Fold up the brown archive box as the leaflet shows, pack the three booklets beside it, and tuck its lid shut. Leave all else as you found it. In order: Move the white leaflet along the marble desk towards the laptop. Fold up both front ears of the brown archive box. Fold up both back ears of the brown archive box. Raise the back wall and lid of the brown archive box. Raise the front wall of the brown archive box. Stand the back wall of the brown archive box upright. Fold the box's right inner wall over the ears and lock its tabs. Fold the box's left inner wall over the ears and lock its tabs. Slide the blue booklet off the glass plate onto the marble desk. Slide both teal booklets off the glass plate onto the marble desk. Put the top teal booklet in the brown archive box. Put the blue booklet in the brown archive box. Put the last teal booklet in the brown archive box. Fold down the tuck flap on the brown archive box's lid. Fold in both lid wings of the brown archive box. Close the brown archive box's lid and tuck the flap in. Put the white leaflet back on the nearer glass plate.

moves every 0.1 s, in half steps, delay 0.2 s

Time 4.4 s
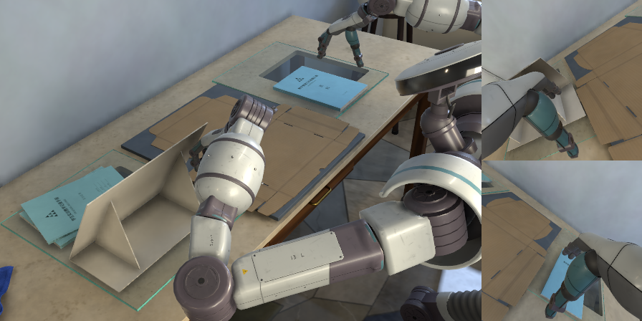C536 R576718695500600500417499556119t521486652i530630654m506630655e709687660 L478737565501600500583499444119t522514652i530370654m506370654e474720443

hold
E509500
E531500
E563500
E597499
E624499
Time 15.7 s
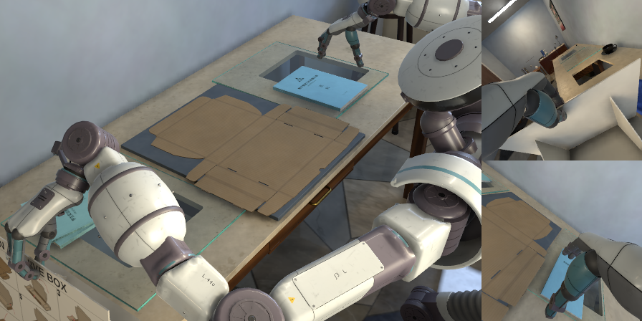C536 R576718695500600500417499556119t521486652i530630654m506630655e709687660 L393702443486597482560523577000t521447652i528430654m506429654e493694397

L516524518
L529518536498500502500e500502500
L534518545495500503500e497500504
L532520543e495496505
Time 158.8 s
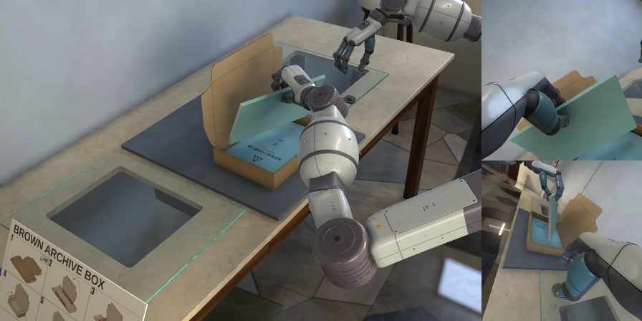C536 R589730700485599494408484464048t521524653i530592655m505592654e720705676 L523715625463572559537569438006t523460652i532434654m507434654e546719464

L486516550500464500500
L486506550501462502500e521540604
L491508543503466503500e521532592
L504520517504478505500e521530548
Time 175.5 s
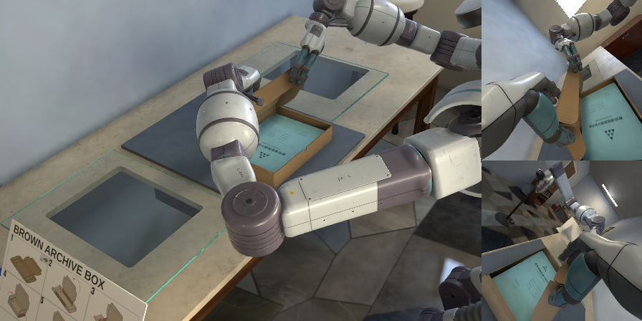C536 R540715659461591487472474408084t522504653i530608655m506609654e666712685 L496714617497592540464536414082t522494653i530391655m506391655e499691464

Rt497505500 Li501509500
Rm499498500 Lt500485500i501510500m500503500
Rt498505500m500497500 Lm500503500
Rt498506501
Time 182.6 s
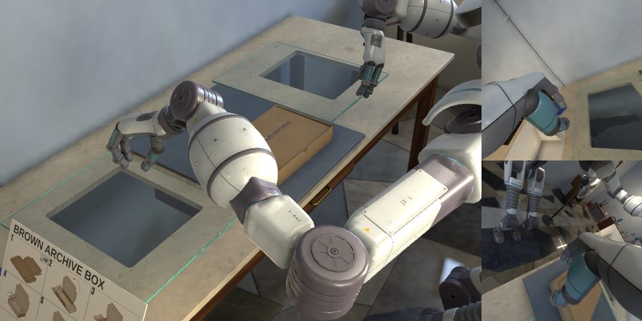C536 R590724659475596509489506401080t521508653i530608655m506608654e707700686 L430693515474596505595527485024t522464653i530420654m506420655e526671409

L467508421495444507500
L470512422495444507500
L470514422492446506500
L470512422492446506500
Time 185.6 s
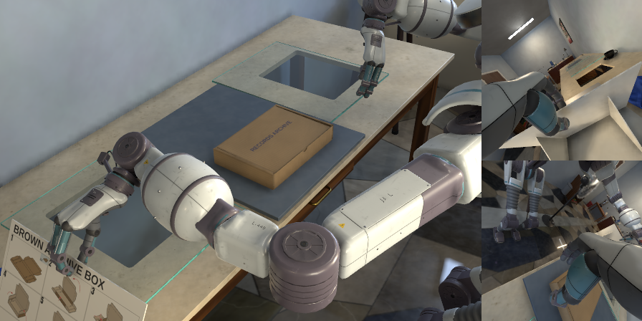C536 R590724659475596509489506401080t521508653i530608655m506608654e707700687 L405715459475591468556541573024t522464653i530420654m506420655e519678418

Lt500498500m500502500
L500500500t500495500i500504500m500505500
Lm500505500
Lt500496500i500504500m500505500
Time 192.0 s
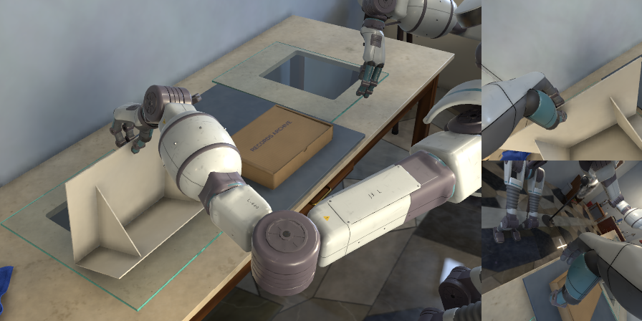C536 R590724659475596509489506401080t521508653i530608655m506608654e707700686 L426705549480597515577525441000t521448651i529431654m507430654e514679425

L529524476501502502500
L526526479501500502500
L526528479501500502500
L519526485
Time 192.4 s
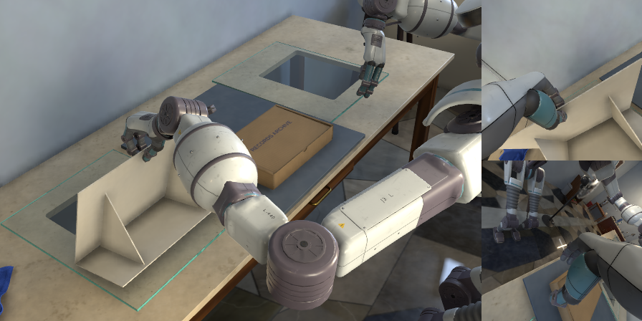C536 R590724659475596509489506401080t521508653i530608655m506608654e707700686 L434708544477596517576529441000t521448652i529431654m507430653e520677417

L508518494
hold
Li500519492m500508497
hold
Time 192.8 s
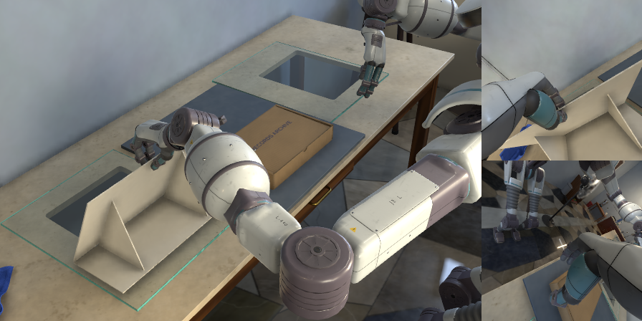C536 R590724659475596509489506401080t521508653i530608655m506608654e707700686 L437711541476595518575530442000t521449652i529431654m507430653e522676413

L502504499500500500500
L505504496503500503500
L508502494504500505500
L509500492504500505500
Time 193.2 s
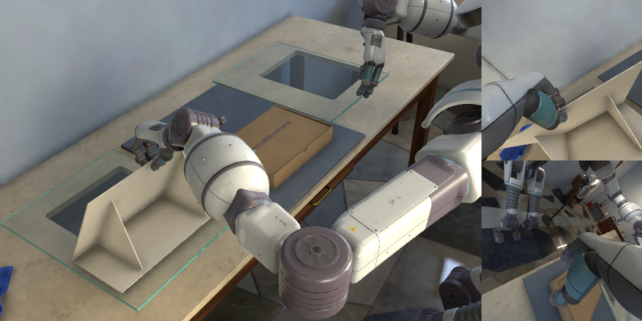C536 R590724659475596509489506401080t521508653i530608655m506608654e707700686 L437712541476595519575530442000t522449652i531432654m506431654e523675412

L508500494t501487495i499509496m500504498
Lt499500500i499500500m500501500
L500500500500500500500t500501500i500499500m500499500
hold
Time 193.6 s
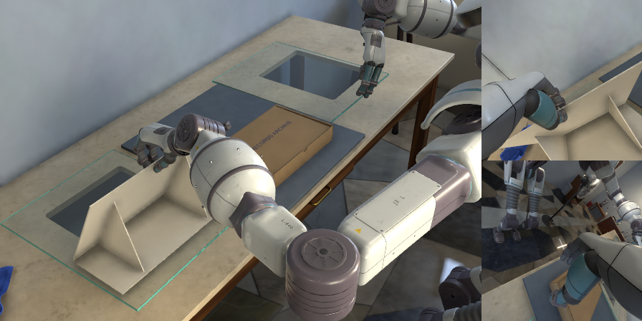C536 R590724659475596509489506401080t521508653i530608655m506608654e707700686 L439712539473594521574534443000t522450652i531431654m506431654e525674410

L499500498t500499499i501499500m500498500
Lt500500499i500499500
L506486495t500504500i500495500m500495500
L518462488t500511500i500491500m500491500
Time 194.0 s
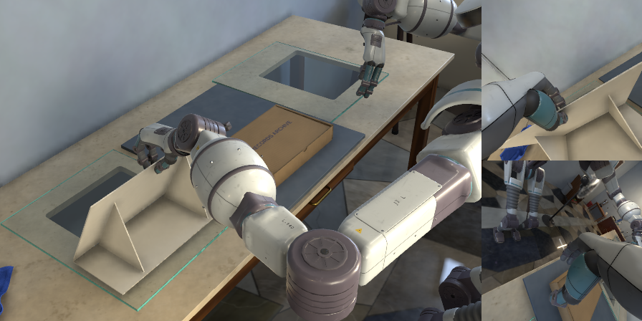C536 R590724659475596509489506401080t521508653i530608655m506608654e707700686 L439712539473594521574534443002t522452652i531430654m506429654e525674410

L526444479t500516500i499489500m500488500
L531438478t500515501i499488501m500488501
L538434471t500502501i499499500m500499501
L555434466497500497500t500500501i500499500m500499500
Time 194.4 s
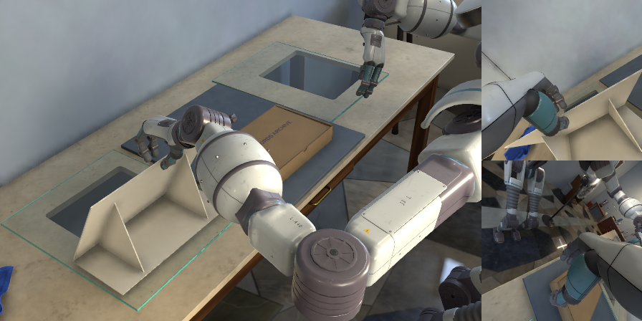C536 R590724659475596509489506401080t521508653i530608655m506608654e707700686 L444702536473594521574534443029t522467652i530418655m506416654e529671406

L571444458496500495500t500502500i500497500m500497500
L590462452494500492500t500507500i500492500m500492500e556472452
L599474448492500491500t500510500i500490500m500490500
L602476448494502489500t500511500i500489500m500489500
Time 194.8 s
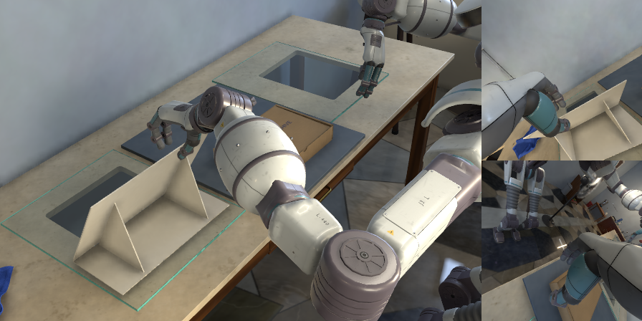C536 R590724659475596509489506401080t521508653i530608655m506608654e707700686 L459690527475595518575531442036t521470653i530414655m506413655e539664397

L578484460494502489500t500512500i500489500m500489500
L537492483t500511500i500490500m500490500
Li500493500
Lm500498500
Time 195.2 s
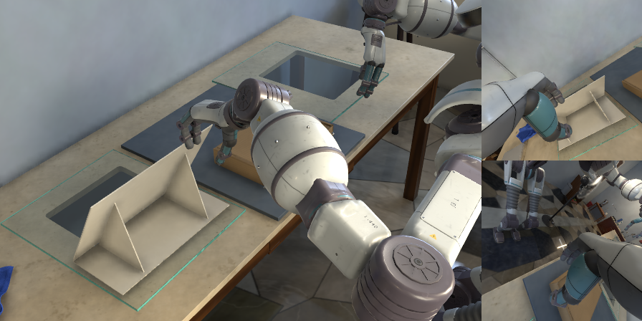C536 R591723658475596509489506401080t521508653i530608655m506608654e707700686 L475686518480597515576525441063t521484653i530400655m506399655e550659390

L497502500
hold
hold
L503500497
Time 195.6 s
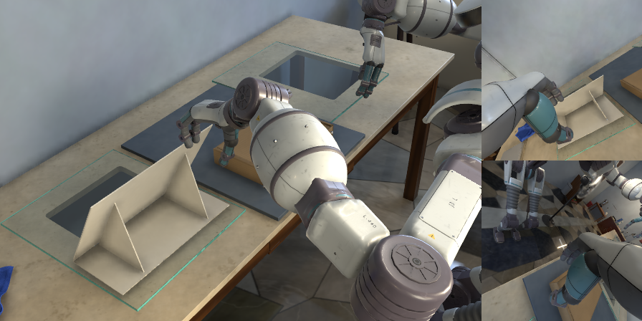C536 R590724659475596509489506401080t521508653i530608655m506608654e707700686 L475686519481597515577524440070t521487653i530397655m506397655e550659390

hold
L500500500
hold
hold
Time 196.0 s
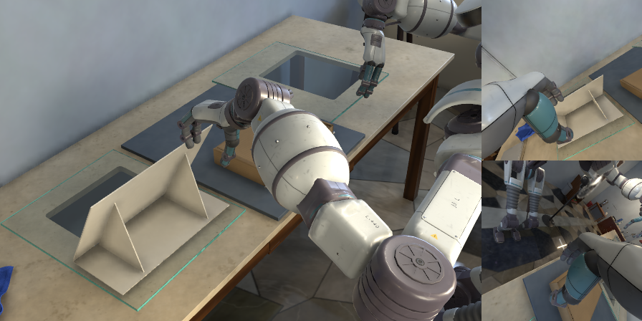C536 R590724659475596509489506401080t521508653i530608655m506608654e707700686 L475686518481597515577524440070t521487653i530397655m506397655e550659390

hold
hold
hold
hold
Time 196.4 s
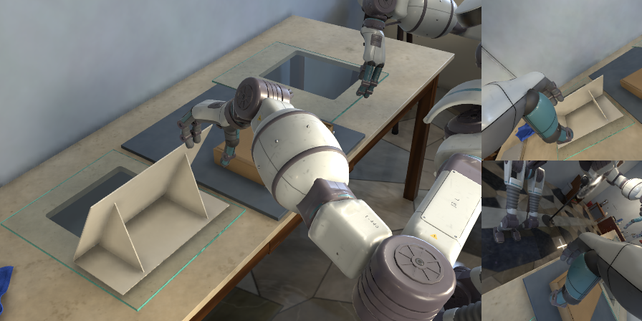C536 R590724659475596509489506401080t521508653i530608655m506608654e707700686 L475686518481597515577524440070t521487653i530397655m506397655e550659390

hold
hold
hold
hold
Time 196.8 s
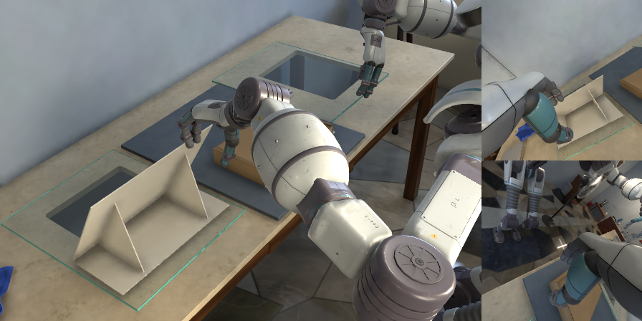C536 R590724659475596509489506401080t521508653i530608655m506608654e707700686 L475686518481597515577524440070t521487653i530397655m506397655e550659390

done
